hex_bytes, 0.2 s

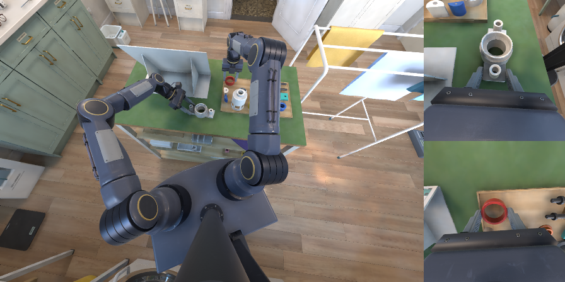R 113 655 683, 0 100 0, 100 0 -8, 58. L -119 680 483, 69 71 -17, -24 0 -97, 51. Base. Camera 698, 0 92 38, 100 0 0

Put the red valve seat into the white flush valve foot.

7F77FD60280181681D8EA7F17FD8028008008009FF800800800
